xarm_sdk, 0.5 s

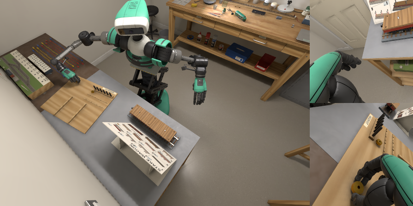R 433 -482 865, 0 6 -100, -1 100 6, 22, tips 15 27 124, 24 64 126, 6 64 125, -10 40 66, -22 39 60. L 240 539 1029, 0 0 -100, -90 -43 1, 96, tips 15 12 123, 21 -106 124, 4 -106 125, -13 -107 122, -28 -104 102. Base. Camera 845 621 1826, -46 -31 -84, -48 87 -5
right.set_servo_cartesian([433.3, -482.2, 865.4, 176.5, 0.0, -179.7])
right.set_gripper_position(193)
right.move_thumb(15.3, 27.0, 124.4)
right.move_index(23.9, 63.9, 125.6)
right.move_middle(6.5, 63.7, 125.2)
right.move_ring(-9.9, 40.2, 66.4)
right.move_little(-21.5, 39.2, 59.9)
left.set_servo_cartesian([239.8, 539.1, 1029.0, 179.7, -0.1, -64.5])
left.set_gripper_position(850)
left.move_thumb(15.1, 12.0, 123.1)
left.move_index(21.1, -105.7, 124.2)
left.move_middle(4.0, -106.2, 125.3)
left.move_ring(-12.5, -106.9, 121.5)
left.move_little(-28.1, -104.4, 102.2)
base.move(0.0, 0.0, 0.0)

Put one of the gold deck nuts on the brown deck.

right.set_servo_cartesian([433.0, -481.2, 875.8, 176.5, 0.0, -179.2])
right.set_gripper_position(32)
right.move_thumb(16.9, 44.6, 119.9)
right.move_index(22.7, 53.4, 122.5)
right.move_middle(6.2, 55.1, 122.1)
right.move_ring(-9.9, 40.1, 60.7)
right.move_little(-20.4, 40.2, 55.1)
left.set_servo_cartesian([239.9, 539.1, 1029.0, 179.7, -0.1, -64.5])
base.move(0.0, -0.1, 0.0)
